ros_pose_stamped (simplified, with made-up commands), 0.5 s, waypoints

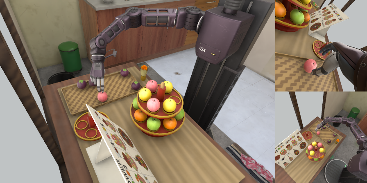R 596 -245 111, 5 8 -100, 61 79 9, 59, tips 13 4 105, 20 75 105, 5 75 105, -8 34 55, -18 33 50. Base. Camera 903 325 659, -51 -53 -67, -75 66 6
pose: {position: {x: 0.5961, y: -0.2453, z: 0.1109}, orientation: {x: 0.322, y: 0.946, z: 0.045, w: 0.012}}
gripper: {position: 0.0585}
thumb: {thumb_x: 0.0128, thumb_y: 0.0035, thumb_z: 0.1046}
index: {index_x: 0.0201, index_y: 0.0745, index_z: 0.1055}
middle: {middle_x: 0.0054, middle_y: 0.0749, middle_z: 0.1051}
ring: {ring_x: -0.0082, ring_y: 0.0343, ring_z: 0.0551}
little: {little_x: -0.0182, little_y: 0.0328, little_z: 0.0503}
base: {forward: 0.0000, left: 0.0000, turn_left: 0.000}

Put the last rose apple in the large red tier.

pose: {position: {x: 0.6001, y: -0.2429, z: 0.0449}, orientation: {x: 0.301, y: 0.953, z: 0.042, w: 0.013}}
gripper: {position: 0.0587}
thumb: {thumb_x: 0.0129, thumb_y: 0.0036, thumb_z: 0.1046}
index: {index_x: 0.0201, index_y: 0.0751, index_z: 0.1055}
middle: {middle_x: 0.0053, middle_y: 0.0750, middle_z: 0.1052}
ring: {ring_x: -0.0082, ring_y: 0.0343, ring_z: 0.0545}
little: {little_x: -0.0180, little_y: 0.0328, little_z: 0.0503}
